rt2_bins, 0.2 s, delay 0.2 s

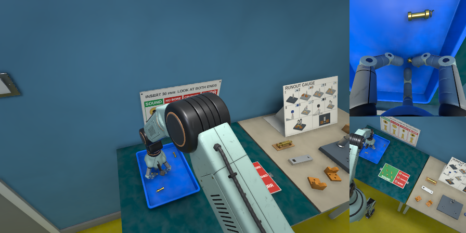R 524 118 16, -2 -3 -100, 41 91 -3, 20, tips 0 -18 132, 15 9 132, -15 9 133. Base. Camera 55 183 732, 74 -24 -63, -31 -95 0

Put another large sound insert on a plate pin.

0 128 128 125 128 128 128 240 128 129 128 127 127 128 129 127 128 128 128 128
